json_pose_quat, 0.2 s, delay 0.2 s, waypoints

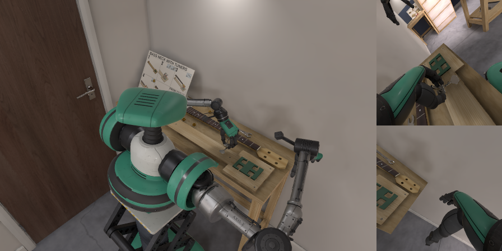R 421 -422 1106, 1 0 -100, 100 0 1, 96, tips 15 -12 123, 21 106 124, 4 106 125, -13 107 122, -28 104 102. L 466 -54 942, 0 0 -100, 7 100 0, 22, tips 14 -28 124, 24 -65 125, 7 -65 125, -10 -43 56, -22 -42 50. Base. Camera -363 -555 1890, 55 52 -65, 68 -73 0
{"right": {"position": [0.421, -0.422, 1.106], "rotation": [0.003, 0.707, 0.707, 0.001], "gripper": 0.096, "thumb": [0.015, -0.012, 0.123], "index": [0.021, 0.106, 0.124], "middle": [0.004, 0.106, 0.125], "ring": [-0.013, 0.107, 0.122], "little": [-0.028, 0.104, 0.102]}, "left": {"position": [0.466, -0.054, 0.942], "rotation": [0.001, -0.037, -0.999, 0.001], "gripper": 0.022, "thumb": [0.014, -0.028, 0.124], "index": [0.024, -0.065, 0.125], "middle": [0.007, -0.065, 0.125], "ring": [-0.010, -0.043, 0.056], "little": [-0.022, -0.042, 0.050]}, "base": [0.000, 0.000, 0.000]}

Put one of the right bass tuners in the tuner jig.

{"left": {"position": [0.444, -0.165, 0.966], "rotation": [0.003, -0.036, -0.999, -0.002], "gripper": 0.008, "thumb": [0.018, -0.055, 0.114], "index": [0.022, -0.051, 0.121], "middle": [0.005, -0.052, 0.120], "ring": [-0.011, -0.043, 0.056], "little": [-0.021, -0.041, 0.051]}}
